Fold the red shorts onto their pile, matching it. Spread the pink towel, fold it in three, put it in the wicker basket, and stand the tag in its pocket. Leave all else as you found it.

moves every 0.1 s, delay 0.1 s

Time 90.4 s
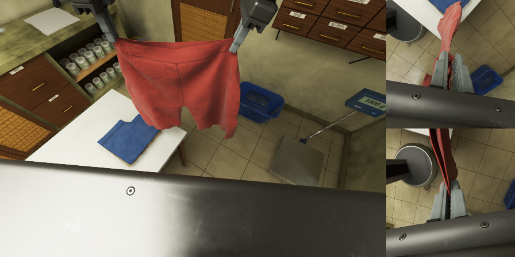C562 R529566351474597502509500600004e592488302 L443562358500600500508500600009e404484308 E505562

B514500564
L499499499 B515501568
L498499499 B517501572
R499499500 B518501577
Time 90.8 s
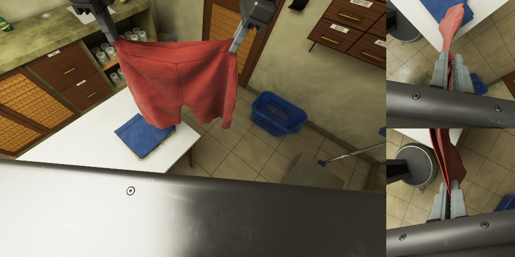C562 R529566351474597502509500600004e592488302 L443562358500600500508500600009e404484308 E505562

L499500500500499500500 B518501581
B519501584
R498499498 B520501585
B520501585
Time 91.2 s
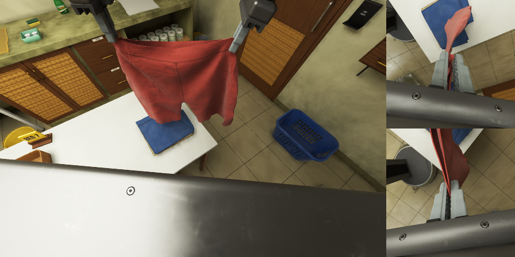C562 R529566351474597502509500600004e592488302 L443562358500600500508500600009e403484308 E505562

B519501584
L500499498 B519502584
R500499499 B518501581
B517501577
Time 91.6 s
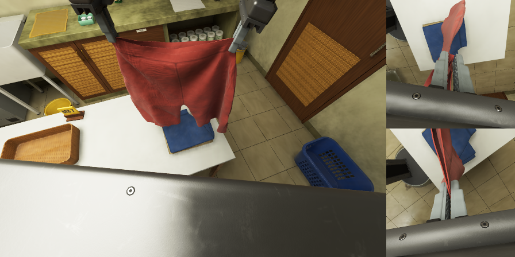C562 R529566351474597502509500600004e592488302 L443562358500600500507500600009e404484308 E505562

B516501572
R501499498 B516501569
B514501561
B513501555
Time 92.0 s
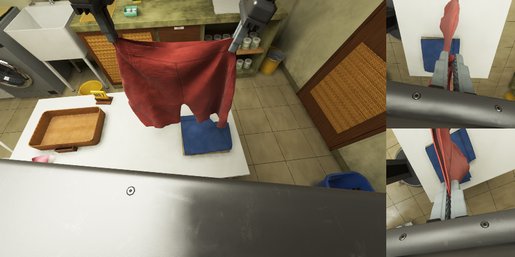C562 R529566351474597502509500600004e592488302 L443562358500600500507500600009e404484308 E505562

L501499499 B511501548
B509501540
R502499498 L502499499 B508501532
B506501524
